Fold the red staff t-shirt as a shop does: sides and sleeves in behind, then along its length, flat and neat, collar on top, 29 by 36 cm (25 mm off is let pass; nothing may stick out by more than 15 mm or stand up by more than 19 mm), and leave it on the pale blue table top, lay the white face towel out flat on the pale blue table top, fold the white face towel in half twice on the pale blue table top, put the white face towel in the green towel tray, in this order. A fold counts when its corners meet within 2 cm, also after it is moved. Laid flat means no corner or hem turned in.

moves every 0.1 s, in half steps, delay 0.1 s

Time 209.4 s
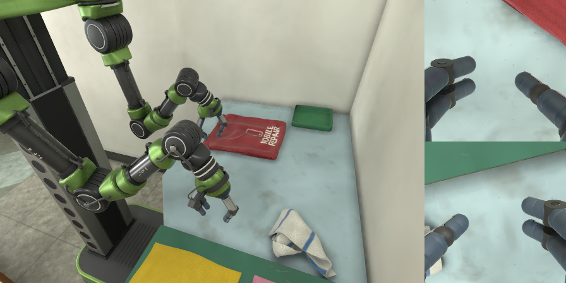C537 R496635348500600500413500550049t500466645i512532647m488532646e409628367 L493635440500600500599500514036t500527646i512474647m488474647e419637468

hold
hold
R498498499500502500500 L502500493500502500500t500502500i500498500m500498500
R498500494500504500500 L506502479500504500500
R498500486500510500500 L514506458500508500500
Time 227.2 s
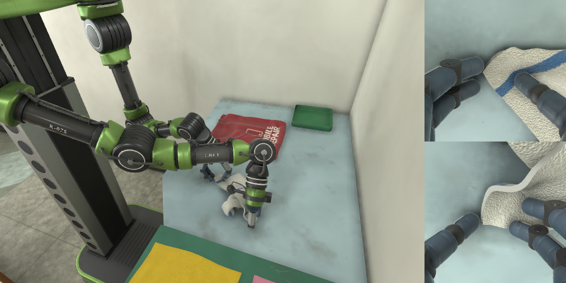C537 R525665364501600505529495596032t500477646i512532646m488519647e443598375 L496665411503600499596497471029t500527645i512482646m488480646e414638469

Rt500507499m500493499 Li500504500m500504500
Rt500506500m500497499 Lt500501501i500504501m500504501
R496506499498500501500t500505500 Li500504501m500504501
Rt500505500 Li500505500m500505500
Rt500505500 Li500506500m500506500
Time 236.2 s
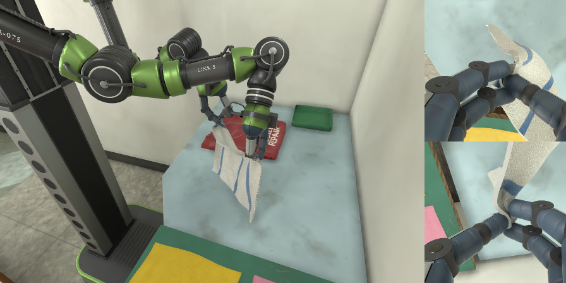C537 R522600363501600500545500589000t500503641i512520644m488514646e443546376 L497600412500600500596500471000t500516642i512504644m488513640e420585465

R506482484499516484500 L529482500498496494500
R506478479499520477500 L540478501498496492500
R510474476498522473500 L546474499496494493500
R511474474498524471500 L548472500496494493500
R513474473498526471500m500472486 L550472500496492493500
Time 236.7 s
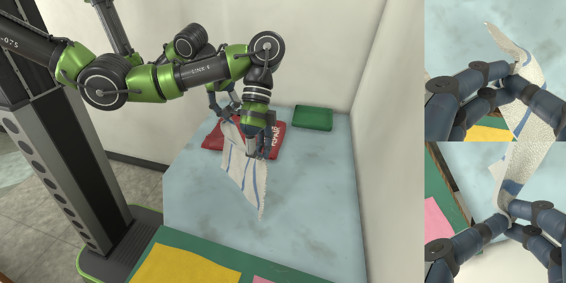C537 R525596359514599498555494583000t500503641i512520645m488514646e441549374 L505596412504600498597496474000t500516642i512504644m488513640e424584463

R513474473498526471500 L551472501497492490500
R511472476498526471500t500524482 L552472501497494490500
R511474476498524471500 L552474501497494490500
R511472476498524471500 L551474501495494491500
R511474476500524471500 L550472500495492491500
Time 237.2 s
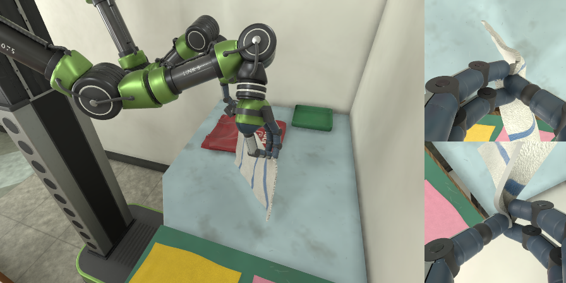C537 R528591354533594492567482572000t500504641i512520645m488513646e437554372 L517591412510599496597490479000t500516642i512504644m488513640e431582459

R511474476500526471500 L550472500495492491500
R513474473498526471500 L551472501497494490500
R513474473498526471500 L551474501497494490500
R511476476498524473500 L547474503497494490500m500511492
R510478478499522475500 L540478502498494492500
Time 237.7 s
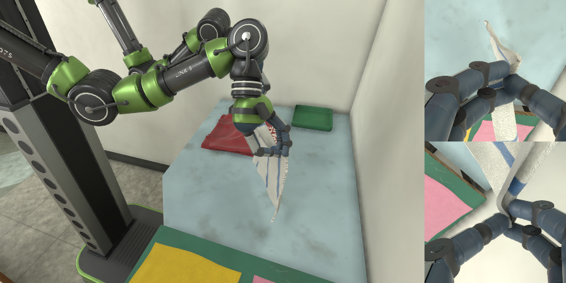C537 R532586349550585483574469560000t500504641i512520645m488513646e434557371 L528586411516598493597483484000t500515642i512504644m488513640e437579456

R507482481499516482500 L531482505498496494500
R504488484498512486500 L521488506499496496500
Ri500480492
R497496490 L502496506
hold
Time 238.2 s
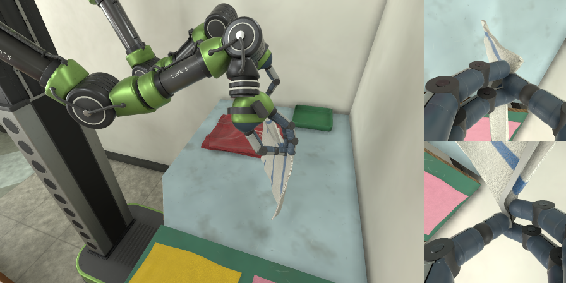C537 R534583347557579478575460553000t500504641i512521645m488513646e433558371 L534583411519598492597480487000t500515642i512504644m488513640e441577455

hold
hold
hold
hold
hold
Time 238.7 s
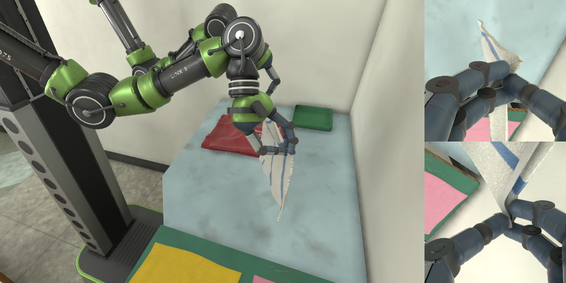C537 R534583346557579478575460553000t500504641i512521645m488513646e433558371 L534583411520598492597479487000t500515642i512504644m488513640e442577455

hold
hold
hold
hold
hold
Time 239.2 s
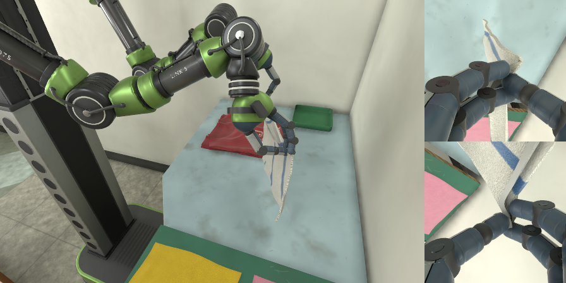C537 R534583346557579478575460553000t500504641i512521645m488513646e433558371 L534583411520598492597479487000t500515642i512504644m488513640e442577455

hold
hold
hold
hold
hold
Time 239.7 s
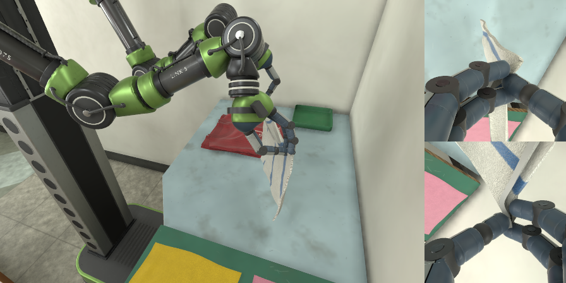C537 R534583346557579478575460553000t500504641i512521645m488513646e433558371 L534583411520598492597479487000t500515642i512504644m488513640e442577455

hold
hold
hold
hold
hold
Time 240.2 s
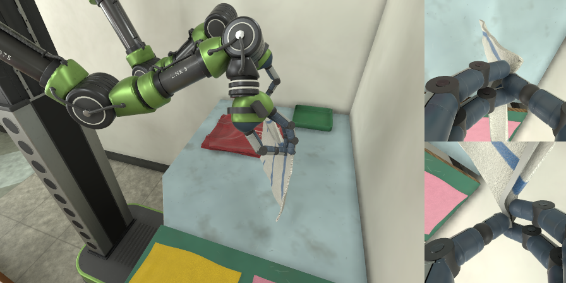C537 R534583346557579478575460553000t500504641i512521645m488513646e433558371 L534583411520598492597479487000t500515642i512504644m488513640e442577455

hold
hold
R500502492500504500500 L506502505
R503504491502506499500 L519506501501498498500
R514510490504510501500 L544512493501498496500
R521516487509512502500 L564518485498496494500
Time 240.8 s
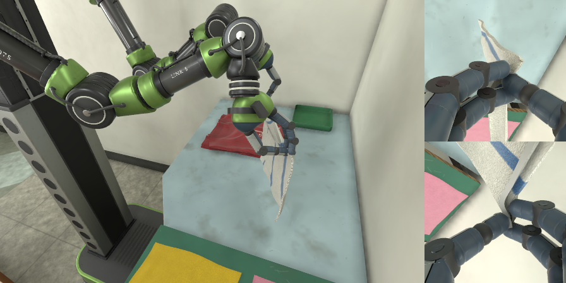C537 R534583346557579478575460552000t500504641i512521645m488513646e433558371 L535583411520598492597479487000t500515642i512504644m488513640e442577455

R528520487511516501500 L578520481498496494500
R528522487511516501500 L585522476498496492500
R528522489511516501500 L587522476498498492500
R527522492513516500500 L584522475498498492500
R527520492513516500500 L584522475498498492500
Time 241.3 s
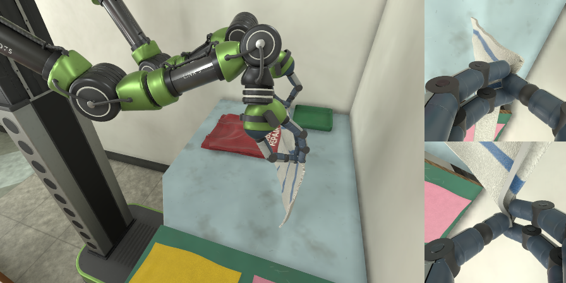C537 R540588345555581478580457541000t500504641i512520644m488513646e438552369 L551587406524597490596475489000t500514641i512504644m488513640e450572451

R525520492513516500500 L580522476495496491500
R519516494511512501500 L567516480
R513510496507508502500 L546512486
R502508499504506501500 L521508494499500496500
R490510503 L500510500
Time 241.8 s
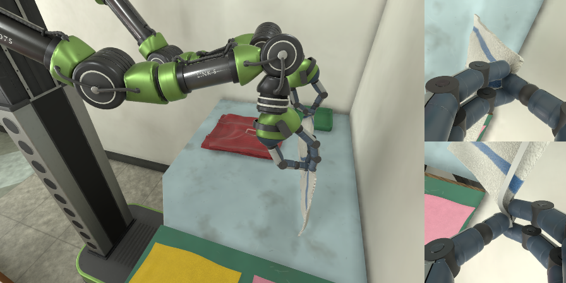C537 R546592343552583479584454529000t500504641i512520644m488513646e444544367 L567591401528595489595471492000t500514641i512504644m488513640e459565448

R478516509504504499500 L481516508
R468524512504504499500 L470524511502500501500
R460534514504506499500 L461534516
R455540516504506499500 L457540517503502503500
R451544517504506499500 L453544518
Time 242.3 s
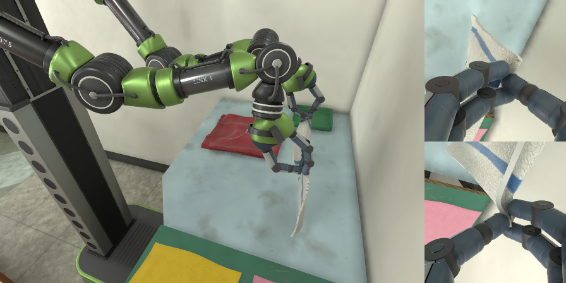C537 R542596345552583479585453526000t500504641i512520644m488513646e441548367 L564596402528595489595471491000t500514641i512504644m488513640e457567449

R451544519504506499500 L451544519501502504500
R449544519504508499500 L449544519
R449544518506508498500 L451544519501502504500
R449544518506508498500 L451542519
R449544518506506498500 L451542519
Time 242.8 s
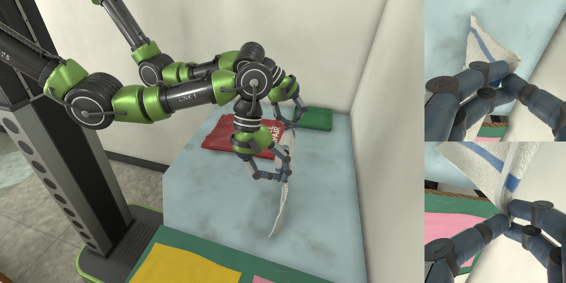C537 R532605349552583479585452520000t500504641i512520644m488513646e432559369 L555605406526596490596473490000t500514641i512504644m488513640e448574453

R449542519504506501500 L449542519503500503500
R449542518504506501500 L449544519
R449542519504506501500 L449542519
R449542519504508499500 L449542519501500502500
R449542519504506499500 L449540519501502504500
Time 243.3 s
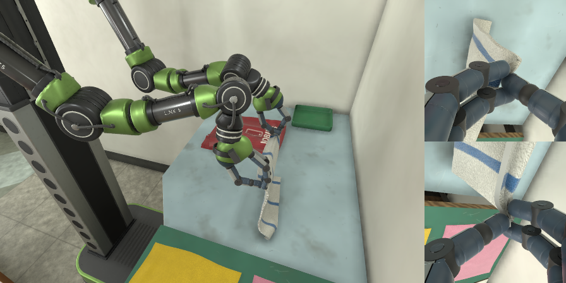C537 R522615353551584480586451514000t500504641i512520644m488513646e423567370 L545615410524597491596475489000t500514641i512504644m488513640e439579458

R449542518504506499500 L449542519
R449542518504506501500 L449542519
R449542518504508501500 L451542519501500502500
R449542519504508501500 L451542519501500504500
R449542519504508501500 L450542521
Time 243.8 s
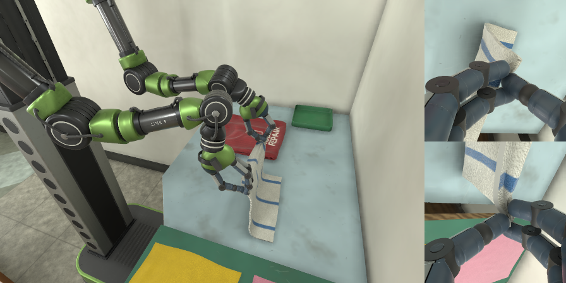C537 R512624357550584480587451509000t500504641i512520644m488513646e413573372 L534624414522597491597477488000t500514641i512504644m488513640e429582463

R448542520507506502500 L450542521503500503500
R448542520507506502500 L449542519
R447542518505506503500 L449542519503502503500
R449542519505508503500 L449540519
R449540519506508505500 L449540519501502504500
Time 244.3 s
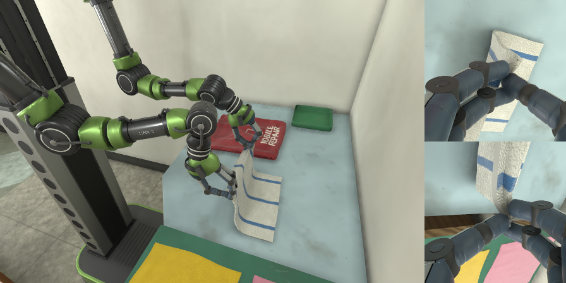C537 R502633361548586481587452503000t500504641i512519644m488513646e404578373 L524633418520598492597479488000t500514641i512504644m488512640e421585467

R449540519506508507500 L449542519
R449540519509508508500 L449542519501502504500
R449540519509508508500 L449540519
R449540518509508508500 L448540520501502504500
R449540518507508508500 L448540522
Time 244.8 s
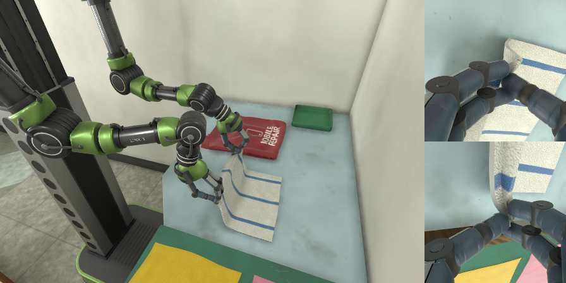C537 R492642365543588482589455496000t500504641i512519644m488513646e397581373 L514642422517598493597482486000t500514641i512504644m488512640e412586472

R448540520507508508500 L448540522503502503500
R448540520507508508500 L448542522
R448540520509508508500 L449540519503502503500
R449540519509508508500 L449540519
R449538519507508508500 L449540519501502504500
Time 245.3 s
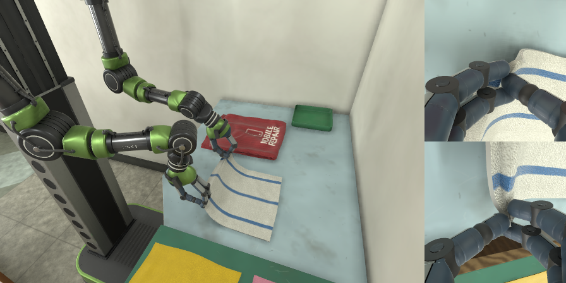C537 R481650370537592485591461489000t500504641i512519644m488513646e391583373 L503650426515599494597484485000t500514641i512504644m488512640e404586477

R448538520507508510500 L448540520
R449532518507506508500 L449534519
R455526516507504508500 L453528518
R464518513504502507500 L465518515
R476512509 L476512511
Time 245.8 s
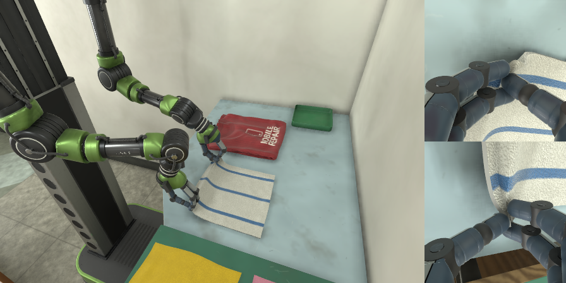C537 R471658374531594488593467482000t500504641i512519644m488513646e385584374 L493658430514599495598486484000t500514641i512504644m488512640e397585481

R485506505 L487506506
hold
hold
hold
R496502499501502502500 L496500501501500502500
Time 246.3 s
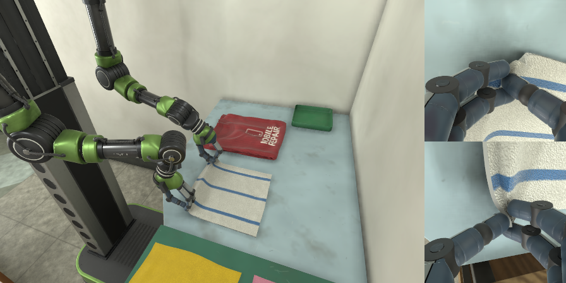C537 R468660375529595489593470482000t500504641i512519644m488513646e384584374 L490660432514599495598486484000t500514641i512504644m488512640e395585483

R494504500501502504500 L495504504
R494508500502502506500 L495508504501500504500
R492512502504502505500 L493512504
R492514502504504505500 L491514505503500503500
R490514501504504507500 L491516505
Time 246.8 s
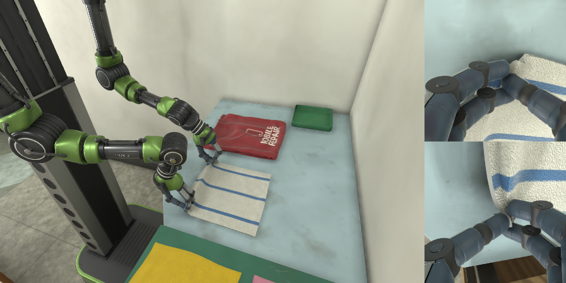C537 R467661375526596490594472480000t500504641i512519644m488513646e385584374 L490661432512599495598488483000t500514641i512504644m488512640e395585482

R492512500504504505500 L491514505503500503500
R494508500504504505500 L495510504
R496506499 L497506503501500502500
hold
R498500499 L498500501
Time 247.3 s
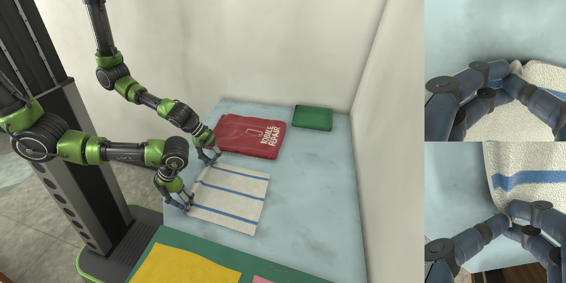C537 R466664376522597491595476478000t500504641i512519644m488513646e386584373 L488664433510599496598489483000t500514641i512504644m488512640e396585482

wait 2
Rt500519486i500484494m500476488 Lt500479490i500517489m500507495
R498498499t500500497i500493498m500491495 Lt500493497i500498497m500489502
Rt500476504i500505502m500509500 L497498503t500509503i500482501m500474506
Rt500474504i500509502m500516500 Lt500516504i500476502m500463506
Rt500467503i500511502m500519501 L498498501i500471503
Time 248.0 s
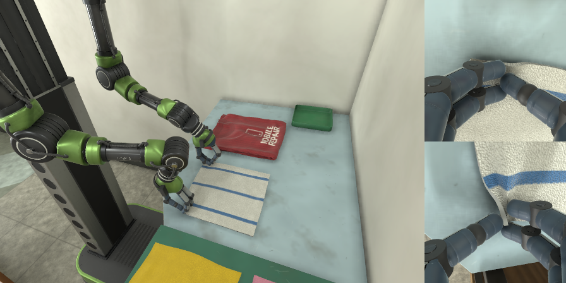C537 R465664376522597491595477477008t500493643i512520645m488514645e386584373 L488664433510599496598490483002t500516642i512496644m488498643e396585482

R498498501t500482501i500507501m500511501 Li500480502m500480502
Rt500492500i500502500 Li500489501
Li500494500m500495500
Rt500500501m500499500 L496500501
R496498501m500499500 Lm500497500
